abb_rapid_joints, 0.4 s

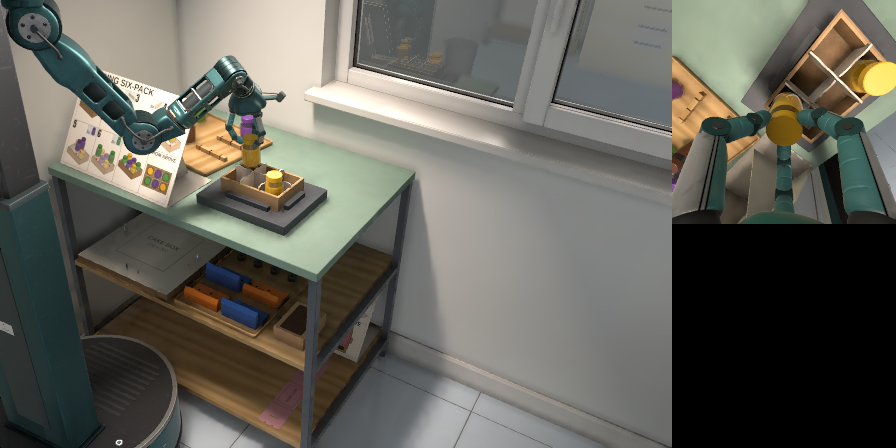R joints 44 28 101 32 -92 143, 480 -284 970, 12 -1 -99, -99 -9 -12, 36, tips 0 -26 152, 23 13 152, -23 13 152. Torso joints 706. Base. Camera -911 -1135 1795, 77 32 -56, 42 -90 6
MoveAbsJ [43.5,27.9,100.6,32.4,-92.3,142.8], vmax, fine, tool0;
g_MoveTo 36.4;
Set_thumb [0.0,-25.9,151.7];
Set_index [23.1,13.4,151.8];
Set_middle [-23.3,13.4,151.6];
Set_torso [706.5];
Set_base [0.0,0.0,0.0];

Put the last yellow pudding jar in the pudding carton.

MoveAbsJ [43.5,24.7,96.3,32.4,-85.9,138.8], vmax, fine, tool0;
g_MoveTo 21.4;
Set_thumb [0.0,-6.3,142.9];
Set_index [0.2,-1.6,138.8];
Set_middle [-0.3,-0.6,138.6];
